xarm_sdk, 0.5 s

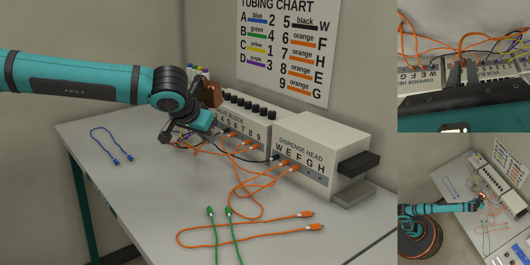R 787 -425 977, 62 11 -78, -16 99 0, 13. Camera 196 -1045 1384, 61 68 -42, 73 -68 -3
arm.set_servo_cartesian([787.5, -424.8, 976.9, 179.7, 39.0, -170.8])
arm.set_gripper_position(103)

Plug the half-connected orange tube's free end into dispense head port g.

arm.set_servo_cartesian([813.0, -573.4, 964.8, 180.3, 37.8, -184.7])
arm.set_gripper_position(3)
